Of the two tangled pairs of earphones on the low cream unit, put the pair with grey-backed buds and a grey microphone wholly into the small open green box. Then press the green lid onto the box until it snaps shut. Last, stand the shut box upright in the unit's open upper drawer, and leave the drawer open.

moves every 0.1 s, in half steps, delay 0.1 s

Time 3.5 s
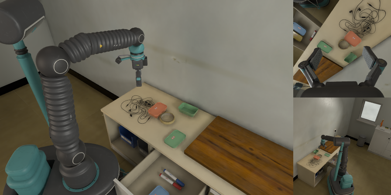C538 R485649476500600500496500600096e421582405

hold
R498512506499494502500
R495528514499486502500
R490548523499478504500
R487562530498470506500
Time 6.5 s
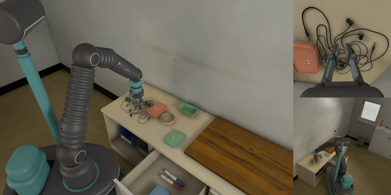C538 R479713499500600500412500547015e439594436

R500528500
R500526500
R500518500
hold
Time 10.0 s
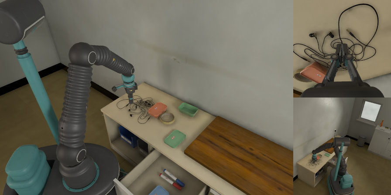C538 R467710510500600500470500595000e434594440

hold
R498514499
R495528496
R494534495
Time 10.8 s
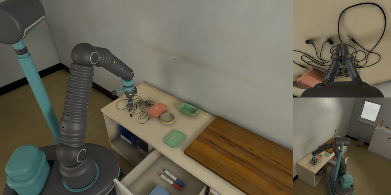C538 R466717509500600500470500595000e435596443

R500500500
hold
hold
hold
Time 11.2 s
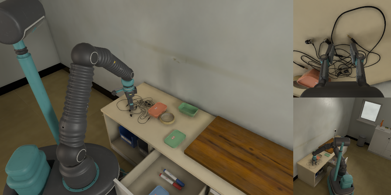C538 R466717509500600500470500595040e435596443

R500496500
R506476499
R516454499500502500520
R536444502500510503500
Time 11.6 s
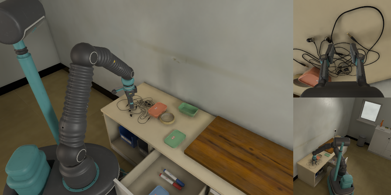C538 R467714509500600500470500596040e435595442

R554450506500520507500
R567460511498526509500
R569470512497528508500
R557480511498524506500
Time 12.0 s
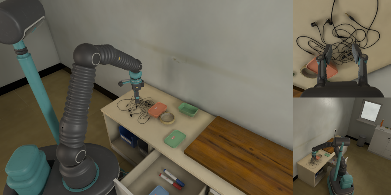C538 R479704511496600500485500599059e438595440

R542484507500518503500
R522492504
R507496500500504500500
hold
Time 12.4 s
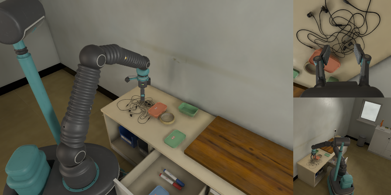C538 R486701512493600500495500600060e443597441

hold
R503504502500508500460
R508508503498518499500
R513512503500528497500
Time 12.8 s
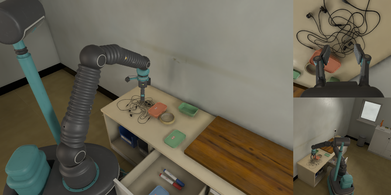C538 R487702512493600500500500600060e443598441

R518514503500534497500
R518516503500538497500
R518516503498538496500
R518514503498538496500
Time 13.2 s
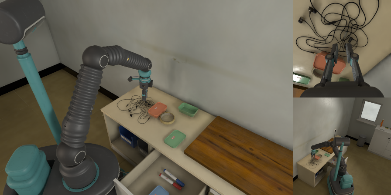C538 R490705513495600501525501597020e445599443

R519516502498538496500
R519516502500538497500
R518514503501536496500
R515514504501534496500
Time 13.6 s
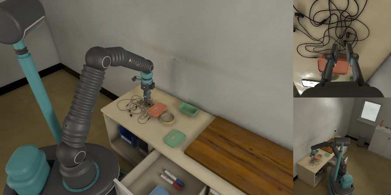C538 R494708514498600500551501586020e447601445

R510516503498532496500
R512522501498524499500
R509526502500512500500
R504534501500504500500
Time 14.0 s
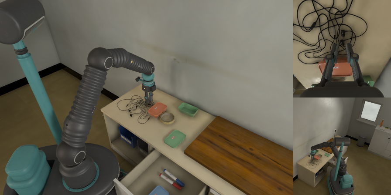C538 R497712514499600500567500574020e449603447

R500536500
R500524500
R500508500501500498500
hold
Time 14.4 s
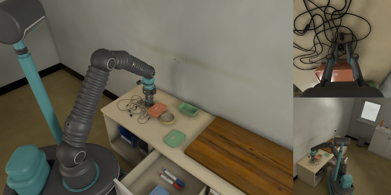C538 R497718514500600500567500574020e451606449

R500500500500500500480
R500500500
hold
hold
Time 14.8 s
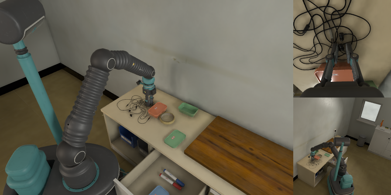C538 R497718514500600500568500574016e451606449

hold
hold
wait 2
R508484503
R514470508
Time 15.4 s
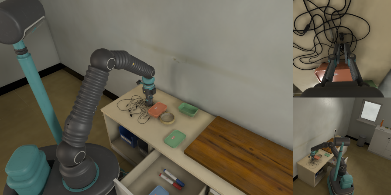C538 R497718515500600500568500574010e451605449

R514472508500490500500
R508486506500478500500
R506494505500470500500
R505498504500466500500
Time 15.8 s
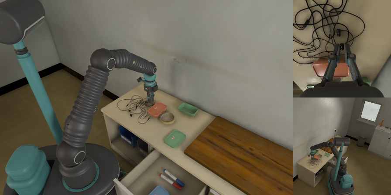C538 R499713516500600500562500579010e451605449

R506500502500464500500
R505498504500464500500
R506498505500464500500
R506500505500464500500
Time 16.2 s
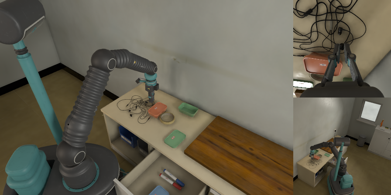C538 R500713517500600500540500592010e452606449

R508502503500464500500
R508500503500464500500
R506498505500462500500
R506500505500462500500
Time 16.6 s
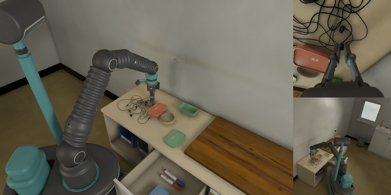C538 R502713518500600500514500599010e452607450

R506500505501464498500
R508500503500464500500
R508500503500464500500
R506502505500464500500
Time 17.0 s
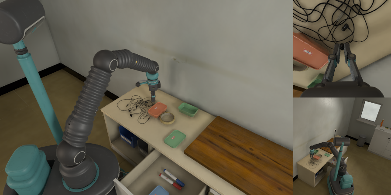C538 R503713519500600500487500599010e453608451

R506500505500464500500
R506500505500464500500
R506500502500464500500
R505502504500464500500
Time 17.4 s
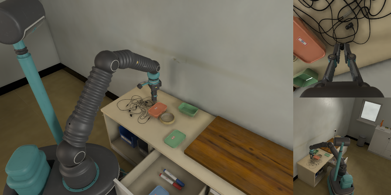C538 R505713520500600500461500592010e454609451

R503502502500468500500
R503504502500474500500
R505516504
R508528506500496500518
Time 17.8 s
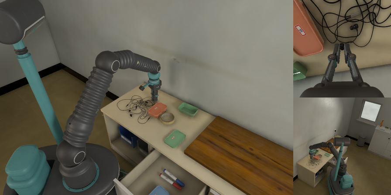C538 R505713520500600500441500581010e455610452

R505522504
hold
R500500500
hold
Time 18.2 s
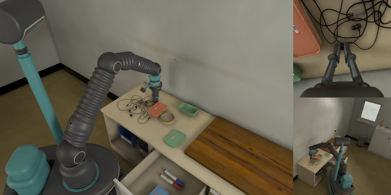C538 R506717521500600500439500579011e456612454

hold
R498494499
R491474498
R484452498
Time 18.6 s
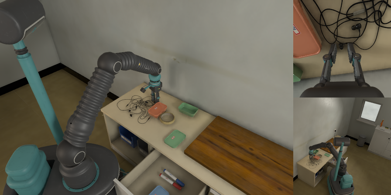C538 R506717521500600500439500580028e456612454

R478452499500510500500
R477466497500522500500
R478482499500532500500
R482490497500536500500
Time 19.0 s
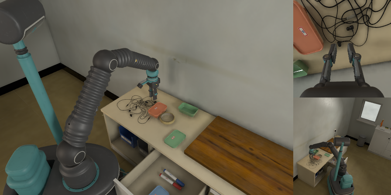C538 R502709521500600500446500584028e452607451

R484494498500536500500
R484494498502536501500
R482498497502536501500
R482498497500536500500
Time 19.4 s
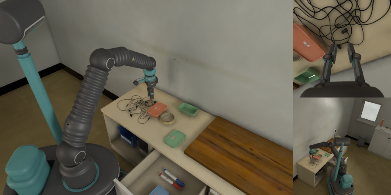C538 R499707520500600500469500595028e450605449

R484496498500536500500
R484496498500534500500
R486498499500528500500
R488500499500520500500
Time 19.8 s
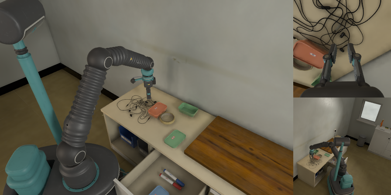C538 R495706520500600500495500600028e448603448

R496500499500510500500
hold
hold
hold
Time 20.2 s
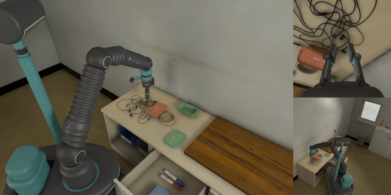C538 R494707520500600500504500600028e447603448

R498502499500510500494
R498506499500520500500
R496508499500528500500
R496510499500532500500
R496512499500536500500
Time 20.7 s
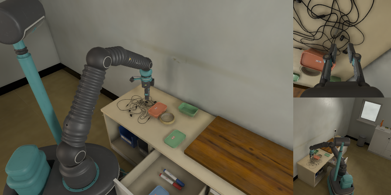C538 R493708520500600500517500599026e447603448

R498514499500538500500
R498512499500536500500
R497512500500532500500
R496516499500526500500
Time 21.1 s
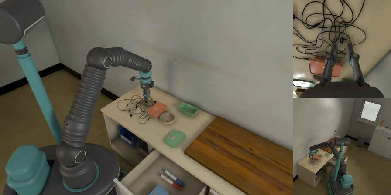C538 R493710519500600500542500591022e447604449

R497522498500516500500
R498528499502508501500
R500532500
R500524500
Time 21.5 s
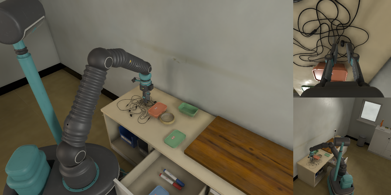C538 R492715519500600500554500584022e448605450

hold
hold
R500502500500500500478
hold
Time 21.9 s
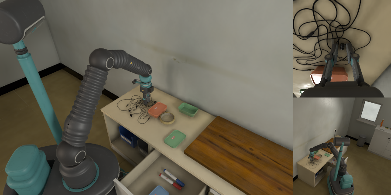C538 R492718519500600500554500584022e449606451

hold
hold
hold
hold
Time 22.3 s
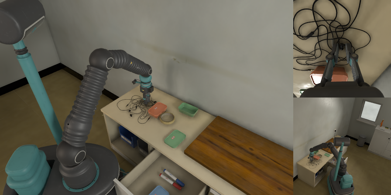C538 R492718519500600500554500584012e449606452

R498500499
hold
hold
hold
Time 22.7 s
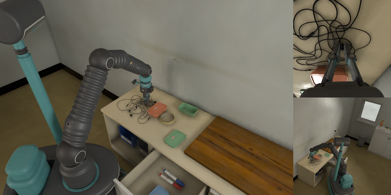C538 R492718519500600500554500584009e449606451

hold
R506500495500494500500
R512500491500488500500
R517500488500482500500
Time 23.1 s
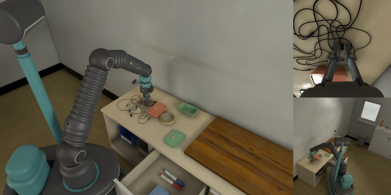C538 R492718519500600500553500585009e449606451

R520498487498480499500
R517498488498482499500
R512500491500488500517
R506500495500494500500
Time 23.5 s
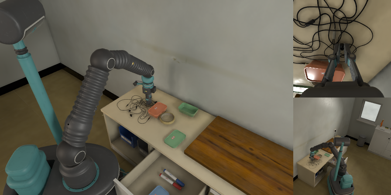C538 R496717517500600500541500591009e450606450

R503500500500498500500
R500500500
hold
hold
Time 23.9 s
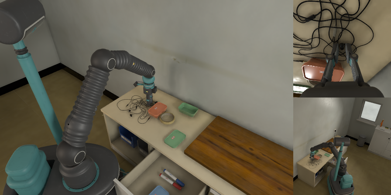C538 R497718516500600500539500592025e451606450

R500494500
R500472500
R501448498500498500540
R505442494500490500540
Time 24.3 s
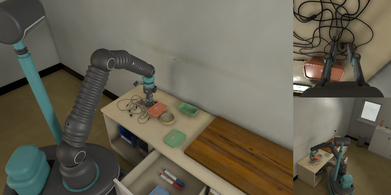C538 R497715516500600500539500592027e450605449

R508450486499482502540
R508468483500474503540
R507480485499466504540
R507492485499464504540
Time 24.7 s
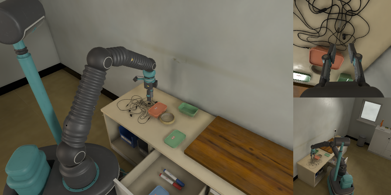C538 R498705514499600500527500596039e449602445

R509494485498464503539
R509494482499462502500
R509494482500462503500
R509494479499464504500
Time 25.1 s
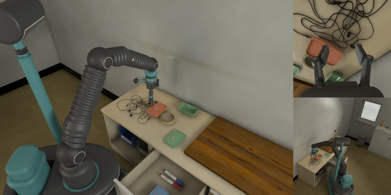C538 R500704510497600499500502600067e449601443

R510494480499464504500
R510494480499464502500
R509494482499464502500
R507494480499464504500
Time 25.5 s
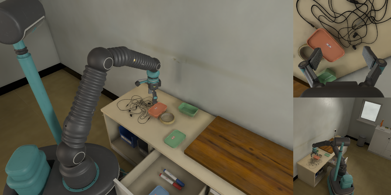C538 R502703506495600497474501596096e450600441

R509494479499462504500
R510494480498462503500
R510494480499464502500
R509496482500466503500
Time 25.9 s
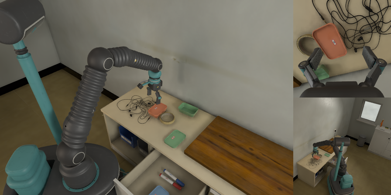C538 R504701502494600495448501586096e451600440

R507496480499466504500
R507496485498472503500
R506496489499480502500
R504498495500490500500
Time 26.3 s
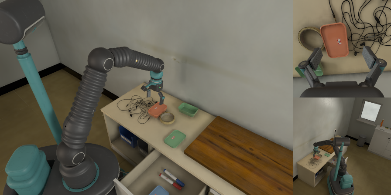C538 R505700498493599493429500571096e452600438

hold
hold
R508504493506496495500
R514512488512494491500
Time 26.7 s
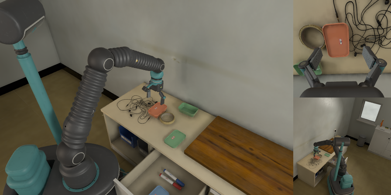C538 R506700498493600493426500567096e452599438

R514522485512494491500
R510534490509494492500
R506544495
R501548498
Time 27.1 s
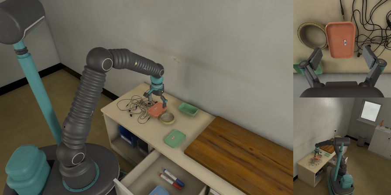C538 R509706495500600500423500564096e451598435

R500550500
R500542500
R500526500
R500508500
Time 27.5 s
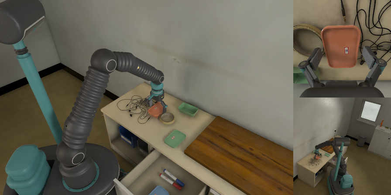C538 R509716495500600500423500564096e454601438

hold
R498500499500500500476
hold
hold
hold
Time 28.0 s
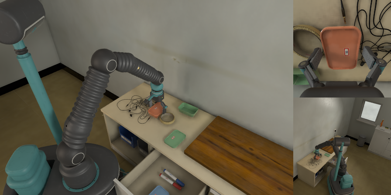C538 R509716495500600500423500564093e455601439

hold
hold
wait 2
R498474503
R490452510
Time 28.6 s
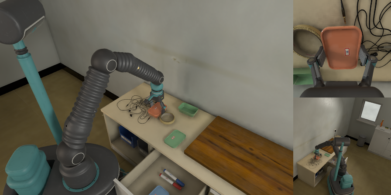C538 R509716495500600500423500564076e455601439

R464456533500498500500
R439480556500496500500
R422494572500494500500
R420498572500494500500
